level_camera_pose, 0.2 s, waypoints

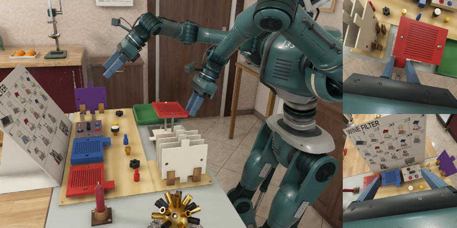R -210 253 912, -69 70 -16, -23 0 97, 110. L 77 385 881, -40 91 -13, -25 3 97, 29. Base. Camera 522, 1 41 91, 100 -2 0
R447563478431570484477500597110 L519596470460591487475503597029 B500500500

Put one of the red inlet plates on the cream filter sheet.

R447563478430569484477500597110 L519600470461591487476504597000
